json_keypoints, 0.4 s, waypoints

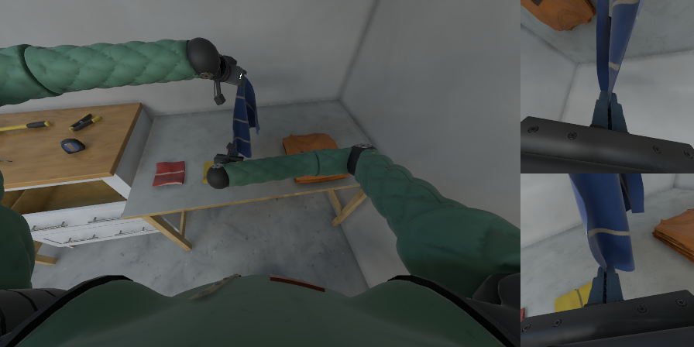R 677 114 986, 90 -14 -41, -15 -99 0, 2. L 785 72 1247, 70 -38 -61, 47 88 -1, 2. Base. Head 0 53. Camera 139 4 1555, 60 0 -80, 0 -100 0
{"right": {"points": [568.4, 130.7, 1034.4, 678.4, 124.6, 985.6, 675.0, 102.9, 985.6]}, "left": {"points": [701.4, 117.6, 1319.6, 790.0, 81.5, 1246.4, 779.6, 62.1, 1246.7]}, "base": [0.0, 0.0, 0.000], "head": [0.000, 0.919]}

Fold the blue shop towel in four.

{"right": {"points": [548.0, 98.0, 1064.1, 647.9, 98.2, 996.9, 646.0, 78.3, 996.8]}, "left": {"points": [720.1, 94.6, 1317.0, 801.8, 76.9, 1230.0, 793.6, 54.1, 1230.3]}, "head": [-0.001, 0.919]}
